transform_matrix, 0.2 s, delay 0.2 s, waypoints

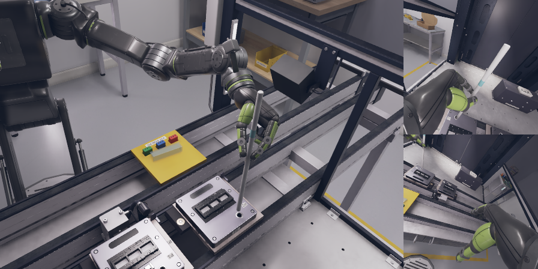R 355 65 435, 0 0 -100, 100 0 0, 96, tips 15 -12 123, 21 106 124, 4 106 125, -13 107 122, -28 104 102. L 702 487 329, 61 -58 -55, -69 -72 -1, 0, tips 16 -37 125, 16 -57 125, 6 -44 67, -10 -42 59, -21 -41 54. Base. Camera 1071 199 763, -68 33 -66, 39 92 6
right matrix: 0.001 1.000 -0.002 0.355 1.000 -0.001 -0.001 0.065 -0.001 -0.002 -1.000 0.435; gripper: 0.096; thumb: 0.015 -0.012 0.123; index: 0.021 0.106 0.124; middle: 0.004 0.106 0.125; ring: -0.013 0.107 0.122; little: -0.028 0.104 0.102
left matrix: 0.389 -0.694 0.606 0.702 -0.382 -0.720 -0.580 0.487 0.838 -0.006 -0.545 0.329; gripper: 0.000; thumb: 0.016 -0.037 0.125; index: 0.016 -0.057 0.125; middle: 0.006 -0.044 0.067; ring: -0.010 -0.042 0.059; little: -0.021 -0.041 0.054
base: 0.000 0.000 0.000

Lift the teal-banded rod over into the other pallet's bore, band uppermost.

right matrix: 0.001 1.000 -0.001 0.355 1.000 -0.001 0.000 0.065 0.000 -0.001 -1.000 0.435
left matrix: 0.385 -0.700 0.602 0.701 -0.386 -0.715 -0.583 0.488 0.838 -0.008 -0.545 0.324; thumb: 0.017 -0.042 0.123; index: 0.017 -0.051 0.124; ring: -0.010 -0.041 0.059
base: 0.000 -0.001 0.000
